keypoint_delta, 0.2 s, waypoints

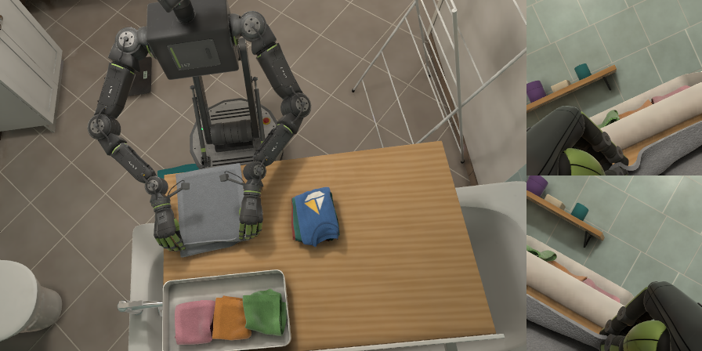R -434 1355 303, 28 75 -60, 10 -64 -76, 0, tips 17 44 125, 23 54 127, 5 49 127, -13 47 122, -27 49 109. L -220 1356 335, -22 74 -64, -10 63 77, 0, tips 15 -40 124, 21 -52 126, 3 -48 125, -12 -47 121, -28 -49 109. Base. Camera 2248, -10 92 38, 99 11 0

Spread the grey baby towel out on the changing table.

R499507512500496495500495496t504543476i495473487m500487492r500501500l500500500 L499505512501497495500496496t505464479i497525487m502510494r500500500l500499500 B500500500
